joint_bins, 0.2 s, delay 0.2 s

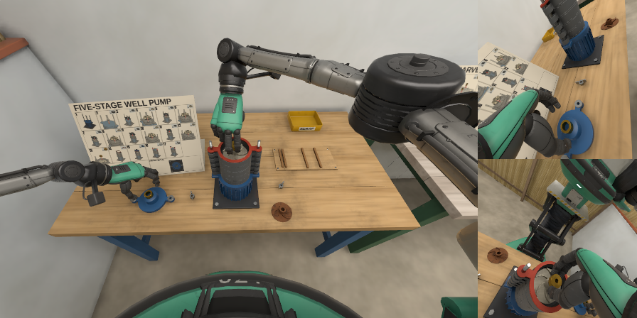R joints 91 5 -96 54 123 -104 -121, 448 11 251, 1 0 -100, -99 14 -1, 18, tips 15 30 124, 24 62 125, 5 64 125, -10 41 57, -22 41 52. L joints 70 83 -103 106 101 -24 -36, 397 318 84, -1 -1 -100, -71 70 0, 61, tips 15 -9 124, 24 -85 125, 6 -85 125, -10 -40 66, -21 -39 60. Torso joints 332. Base. Head 0 49. Camera 97 0 623, 62 0 -78, 0 -100 0

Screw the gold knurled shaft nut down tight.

132 163 122 178 119 192 212 9 127 128 129 128 128 128 128 128 128 128 130 127 128 128 128 128 128 128 128 128 128 128 162 128 128 128 128 128 128 128 128 128 128 128 128 128 128 128 128 128 128 128 128 128
